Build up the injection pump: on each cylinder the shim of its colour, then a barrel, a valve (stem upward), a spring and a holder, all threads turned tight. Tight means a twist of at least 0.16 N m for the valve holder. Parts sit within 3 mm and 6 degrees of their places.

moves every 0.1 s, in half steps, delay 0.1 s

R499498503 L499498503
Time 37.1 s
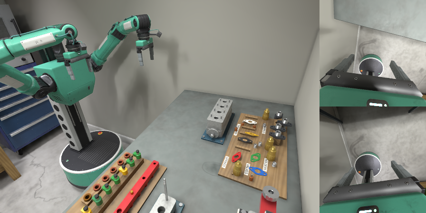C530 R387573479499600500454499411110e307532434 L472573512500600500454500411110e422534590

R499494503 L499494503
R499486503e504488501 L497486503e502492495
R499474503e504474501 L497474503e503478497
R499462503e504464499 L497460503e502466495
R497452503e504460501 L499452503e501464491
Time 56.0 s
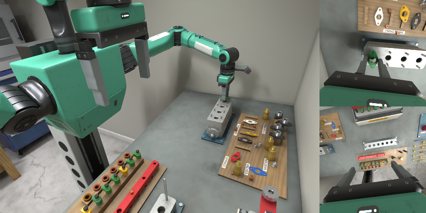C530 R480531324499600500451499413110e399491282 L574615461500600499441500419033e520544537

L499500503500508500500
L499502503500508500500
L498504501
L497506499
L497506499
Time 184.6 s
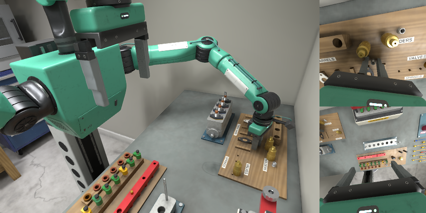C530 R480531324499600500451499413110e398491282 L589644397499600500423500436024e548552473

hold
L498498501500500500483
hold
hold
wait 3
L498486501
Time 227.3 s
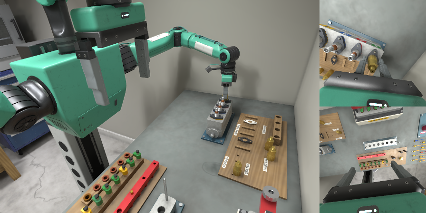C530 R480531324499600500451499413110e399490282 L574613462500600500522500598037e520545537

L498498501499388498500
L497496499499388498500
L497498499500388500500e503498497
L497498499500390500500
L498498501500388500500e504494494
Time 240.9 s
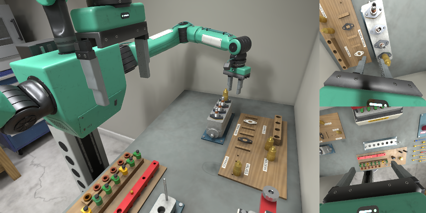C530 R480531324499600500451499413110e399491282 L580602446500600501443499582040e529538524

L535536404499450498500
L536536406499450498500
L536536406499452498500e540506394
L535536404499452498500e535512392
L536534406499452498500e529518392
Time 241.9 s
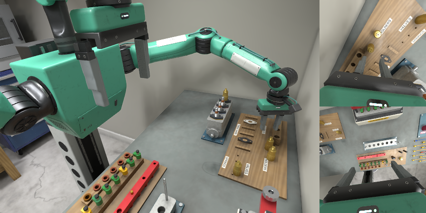C530 R480531324499600500451499413110e398490282 L599622396499600501400499509040e547542470

L502514493
L499508503
hold
hold
hold
hold
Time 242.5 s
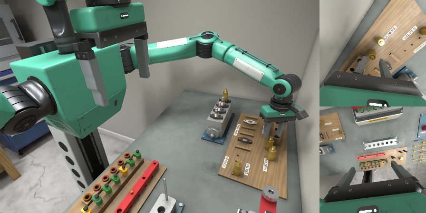C530 R480531324499600500451499413110e398491282 L600626393500600500400500502040e547545467

L501498502
L501498504
hold
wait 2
L498508501
L498520501
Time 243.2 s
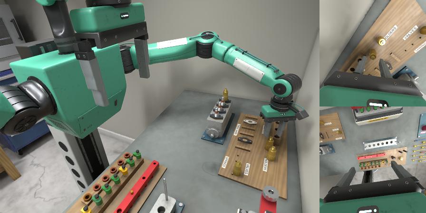C530 R480531324499600500451499413110e398491282 L601626393500600500400500502040e547545467

L498536501
L499546503
L497550503e500524483
L498546501
L498532501
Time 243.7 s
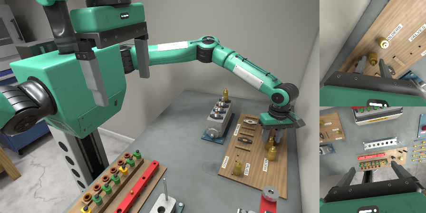C530 R480531324499600500451499413110e398491282 L601636394499600500400499502040e548550465

L496518501
L498506501
hold
hold
L498498501500500500480
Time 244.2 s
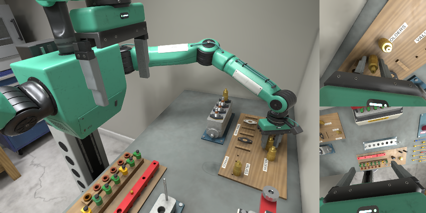C530 R480531324499600500451499413110e398491282 L601641393500600500400500502040e548553464

hold
hold
hold
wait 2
L497486503
L497474503
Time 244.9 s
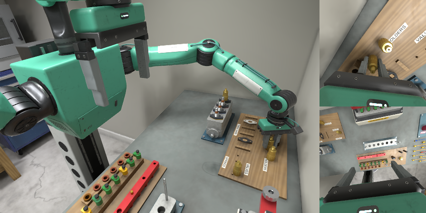C530 R480531324499600500451499413110e398491282 L601641393500600500400500502028e548553464

L495458504500496500500
L493444509502486499500
L485434523500462500500
L475434537500440500500e496454546
L469442550500426500500e493452556
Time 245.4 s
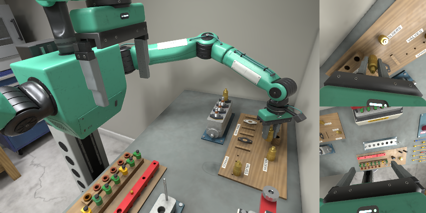C530 R480531324499600500451499413110e398491282 L599628397500600500401500483028e548547469

L465452551500420500500e490456555
L465462551500418500500e488468555
L467466550500418500500e487474553
L468468552500418500500e485472552
L468470552500418500500e484476550
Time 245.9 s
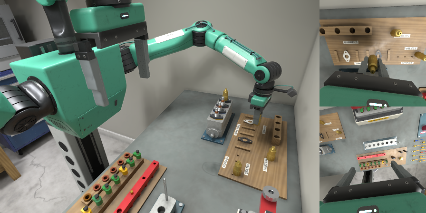C530 R480531324499600500451499413110e398491282 L591618410500600500439501421028e545535486

L467470550500418500500e483486553
L467468550498418501500e483502559
L467466550498418501500e481500558
L467468550500418500500e479492552
L465468551500416500500e475484549
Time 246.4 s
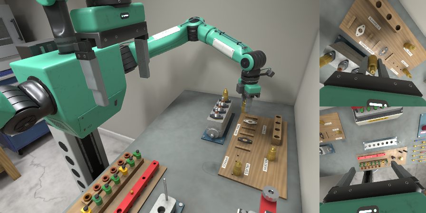C530 R480531324499600500451499413110e399491282 L583610424500600500509500400028e539532502

L465468551500416500500e476498551
L466468548500418500500e477514553
L467470550501418502500
L467470550501418502500
L467470550500418500500
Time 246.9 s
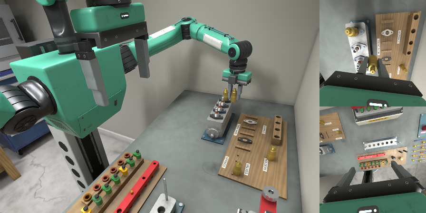C530 R480531324499600500451499413110e399491282 L574602437500600500576500435028e532532518

L466476548500420500500e470504545
L469482543500426500500e472504540
L476492534500442500500e479506529
L484502525500458500500
L490510514500478500500
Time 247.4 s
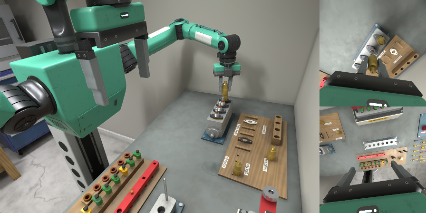C530 R480531324499600500451499413110e399490282 L567598449500600500600500493028e523534530

L495512504500492500500
L496508499
L497502499
hold
hold
hold
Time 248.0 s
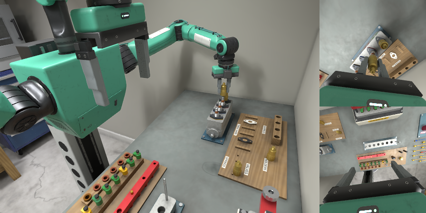C530 R480531324499600500451499413110e399491282 L567601450500600500600500499028e522535532

hold
hold
L495498498
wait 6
L499498498
L501502497
L501504497
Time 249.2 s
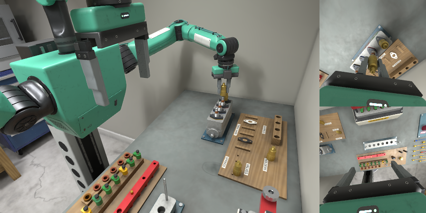C530 R480531324499600500451499413110e399491282 L567601450500600500600500499028e523535532

L499506498
L497508499
L496508499
L496508499
L498508501
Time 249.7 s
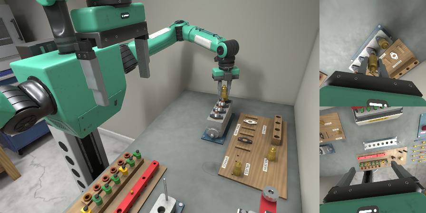C530 R480531324499600500451499413110e399491282 L567603449500600500600500499028e523536531

L498508501
L498508501
L497508499
L497506499e504512499
L497506499e506518498
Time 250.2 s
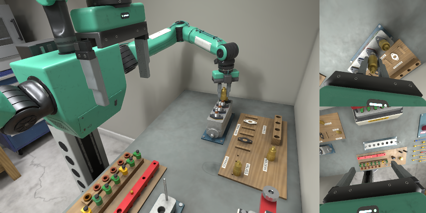C530 R480531324499600500451499413110e399491282 L567607449500600500600500499028e524537531

L496508501e504512499
L498508501e503502497
L497508499e503500497
L497506499e504498494
L497506499
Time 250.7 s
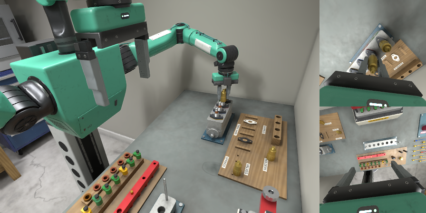C530 R480531324499600500451499413110e399491282 L567609449500600500600500499028e524539531

L497508499
L498508501
L498508501
L498508501
L497506499
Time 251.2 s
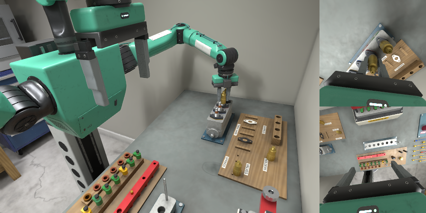C530 R480531324499600500451499413110e399491282 L567612449500600500600500499028e524540531

hold
hold
L498498501499544498500
L498498501499588498500
L498498501499606498500e501498497
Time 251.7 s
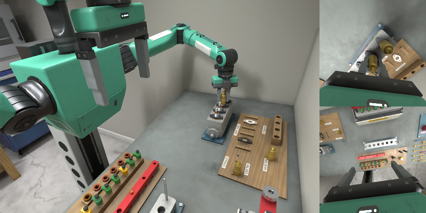C530 R480531324499600500451499413110e399491282 L567613449500600500599500487028e524540531

L497498499500608500500
L497498499502610499500
L497498499501610497500
L497498499499608498500e503502497
L497498499500608500500
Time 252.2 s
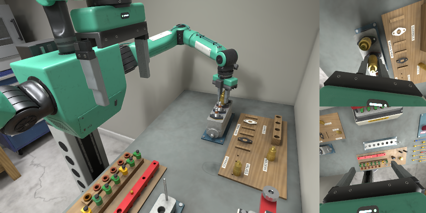C530 R480531324499600500451499413110e399491282 L567613449500600500543500410028e524541531

L497498499500608500500
L497498499500608500500e503500497
L498498501500608500500
L498498501500608500500e502494495
L498498501499610498500
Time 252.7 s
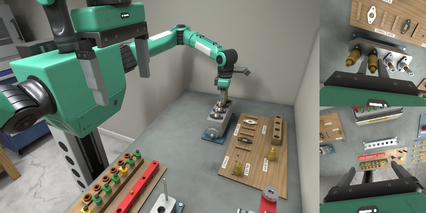C530 R480531324499600500451499413110e399490282 L567613449500600499448499414028e524542531

L498498501501610497500
L498498501501608497500
L498498501502608499500e504498494
L498498501502608499500
L498498501501608497500
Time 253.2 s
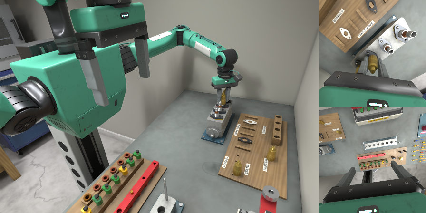C530 R480531324499600500451499413110e399491282 L567613449500600499400500497028e524542531

L498498501499610498500e503502497
L498498501500610500500
L498498501500608500500
L498498501499608498500e502498495
L498498501499608498500
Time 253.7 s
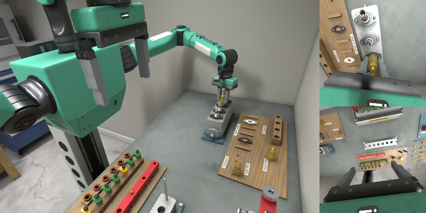C530 R480531324499600500451499413110e399490282 L567613449499600500444500583028e524543532

L499498498501608497500
L500498500501608497490
L498498501499608498500e501496497
L498498501500608500500
L497498499500602500510
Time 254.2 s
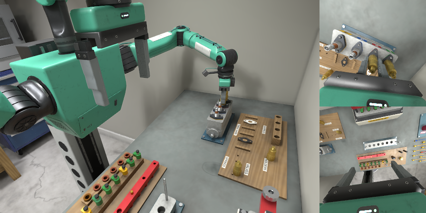C530 R480531324499600500451499413110e399491282 L567613449500600499539501592028e524543532

L497498499499564498509
L498498501499524498500
hold
L498498501500492500500
L497498499500454500500
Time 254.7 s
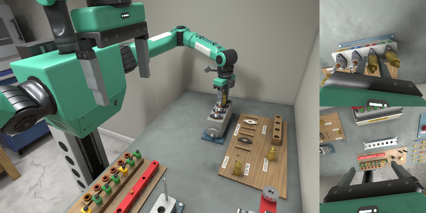C530 R480531324499600500451499413110e399491282 L567613449500600499578500563037e524543532

L497498499500414500500e504496494
L497498499500394500500
L498498501500388500500e504496494
L496498501500388500500
L497498499500388500500e504496494
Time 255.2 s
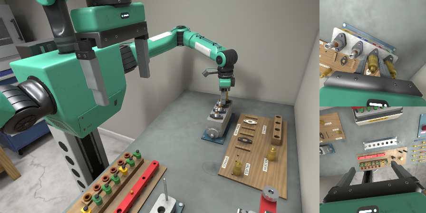C530 R480531324499600500451499413110e399490282 L567614449500600500516500599037e524543531

L497498499500388500500
L497496499500388500500e502492495
L496498501498388501500
L497496499498388501500
L497498499500390500500e504494494
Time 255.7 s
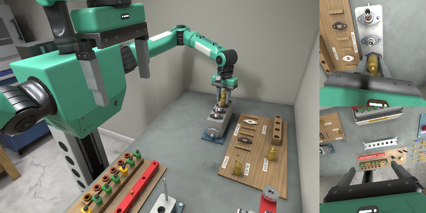C530 R480531324499600500451499413110e399491282 L567613449500600499423500564037e524542531

L498500501500390500500
L498498501500388500500
L497496499500388500500e503498497
L497498499500388500500
L497498499498388501500e502492495
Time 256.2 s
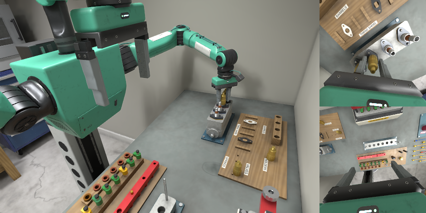C530 R480531324499600500451499413110e399491282 L567613449500600500405500468037e524542531

L498498501498388501500
L498496501500388500500
L496498501500388500500
L497498499500388500500e503496497
L497498499498390501500
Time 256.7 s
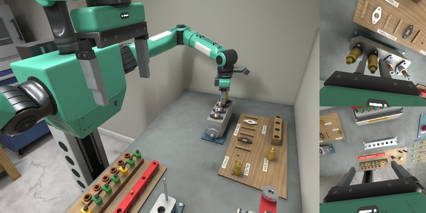C530 R480531324499600500451499413110e399491282 L567613449500600500479500402037e524542531

L497496499498390501500e502492495
L496498501500388500500
L497496499500388500500
L497498499500388500500
L498498501500388500500e504496494
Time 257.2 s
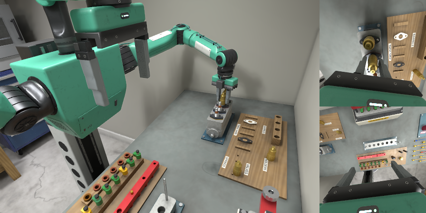C530 R480531324499600500451499413110e399491282 L567613449500600500573500432037e524541531

L498498501500388500500
L497498499498396501500e501492497
L497498499500434500500
hold
hold
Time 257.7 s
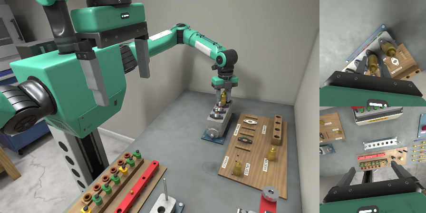C530 R480531324499600500451499413110e399491282 L567613449500600500599500514037e524540531

L496498501500500500482
hold
hold
hold
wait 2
L498498501499546498500
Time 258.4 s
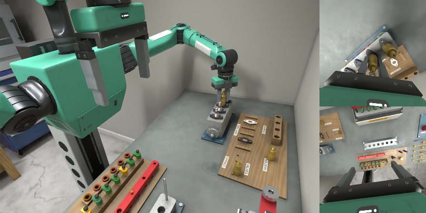C530 R480531324499600500451499413110e399491282 L567613449500600500599500516029e524540531

L498498501499592498500
L498498501500610500500e504500494
L500498500500610500500
L500498500499612498500
L498498501499612498500e501498497
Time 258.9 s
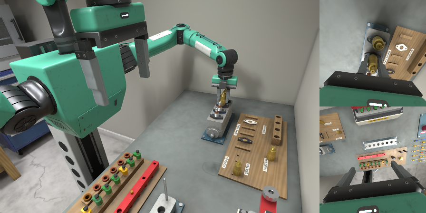C530 R480531324499600500451499413110e399490282 L567613449500600500584500446029e524541531

L498498501501612497500
L497498499501612497500
L498498501500612500500
L500498500500612500500e503500497
L500498500499612498500
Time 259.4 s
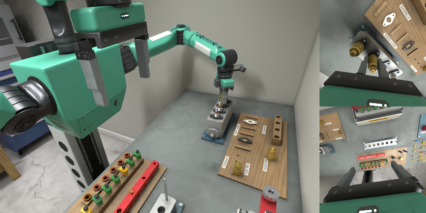C530 R480531324499600500451499413110e399491282 L567613449500600499497499400029e524542531

L500498500501612497500
L500498500501612497500e504498494
L499498498500612500500
L497498499500612500500
L497498499499612498500e501498497
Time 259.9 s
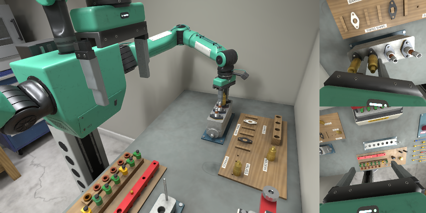C530 R480531324499600500451499413110e399490282 L567614449499600500413499451029e524542531

L497498499499612498500
L497498499502612499500
L497498499499612498500
L497498499499612498500e501496497
L497498499499612498500
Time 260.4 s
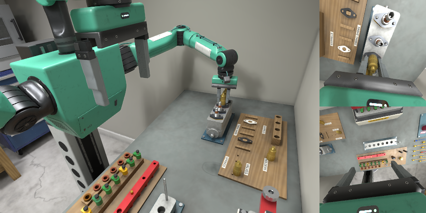C530 R480531324499600500451499413110e399491282 L567614449500600500413500550029e524543531

L497498499502612499500
L497498499500612500500
L497498499499612498500e503502497
L497498499499612498500
L497498499499612498500e501496497
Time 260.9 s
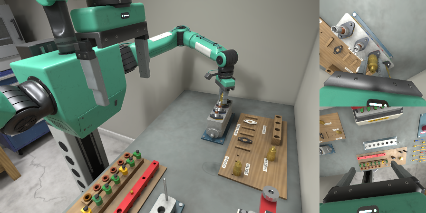C530 R480531324499600500451499413110e399490282 L567614449500600500498500600029e525543531

L498498501500612500500
L498498501500604500510
L498498501500566500509
hold
hold
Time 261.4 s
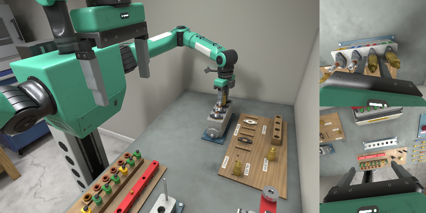C530 R480531324499600500451499413110e399491282 L567614449500600500577500564038e524543531

L497498499500492500500
L497498499500454500500e504494494
L497498499500414500500
L497498499500392500500
L496498501500388500500e501496497
